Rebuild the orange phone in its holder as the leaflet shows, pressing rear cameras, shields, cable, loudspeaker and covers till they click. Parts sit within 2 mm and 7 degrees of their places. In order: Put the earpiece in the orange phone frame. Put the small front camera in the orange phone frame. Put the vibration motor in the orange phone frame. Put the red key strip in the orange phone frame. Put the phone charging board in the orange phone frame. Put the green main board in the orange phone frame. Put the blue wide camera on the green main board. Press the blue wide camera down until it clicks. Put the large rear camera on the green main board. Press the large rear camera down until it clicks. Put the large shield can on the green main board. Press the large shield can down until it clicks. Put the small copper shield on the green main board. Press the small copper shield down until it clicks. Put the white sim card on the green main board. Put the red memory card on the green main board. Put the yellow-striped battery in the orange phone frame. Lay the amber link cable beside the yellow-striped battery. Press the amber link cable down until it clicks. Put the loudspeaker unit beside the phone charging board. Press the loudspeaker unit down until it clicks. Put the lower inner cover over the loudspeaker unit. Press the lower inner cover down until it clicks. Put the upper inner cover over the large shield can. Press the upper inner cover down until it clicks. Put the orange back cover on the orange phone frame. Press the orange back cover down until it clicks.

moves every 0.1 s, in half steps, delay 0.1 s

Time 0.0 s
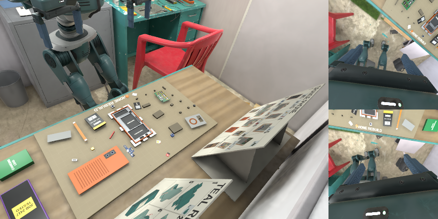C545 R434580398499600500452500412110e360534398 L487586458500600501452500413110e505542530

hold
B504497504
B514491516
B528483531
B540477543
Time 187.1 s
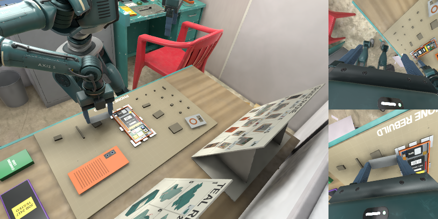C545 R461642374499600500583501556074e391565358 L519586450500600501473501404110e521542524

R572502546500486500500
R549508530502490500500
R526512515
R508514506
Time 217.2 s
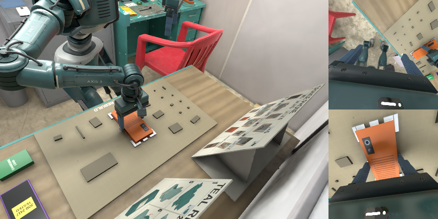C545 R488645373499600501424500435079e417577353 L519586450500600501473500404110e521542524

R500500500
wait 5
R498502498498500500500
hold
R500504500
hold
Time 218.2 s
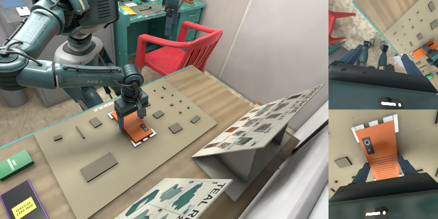C545 R488646372499600500424500435079e417577353 L519586450500600501473500404110e521542524

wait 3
R500500500
hold
hold
R500500500500500500510
R500500500500500500504
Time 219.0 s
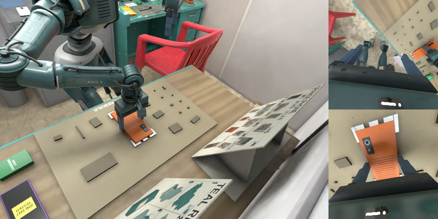C545 R488646372499600501424500435081e417577353 L519586450500600501473500404110e521542524

hold
hold
hold
hold
R500494500
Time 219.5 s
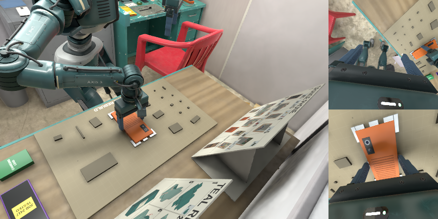C545 R488646372499600501424500435083e417577353 L519586450500600501473500404110e521542524

R500490500
hold
hold
R498502500500500500495
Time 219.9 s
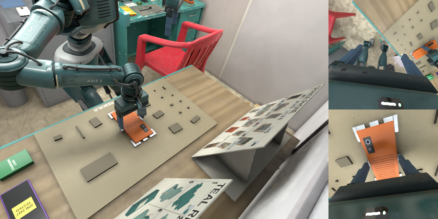C545 R488645372499600501424500435083e417577353 L519586450500600501473500404110e521542524

hold
R500500500500500500495
R502500500500500500495
R502500500500500500495
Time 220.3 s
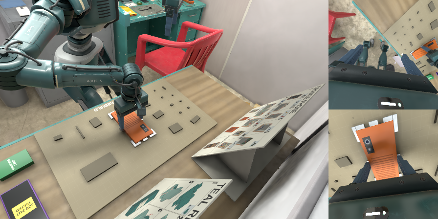C545 R488645372499600501424500435073e417577353 L519586450500600501473500404110e521542524

R500500500500500500495
R498500500500500500495
R500500500500500500495
R500500500500500500495
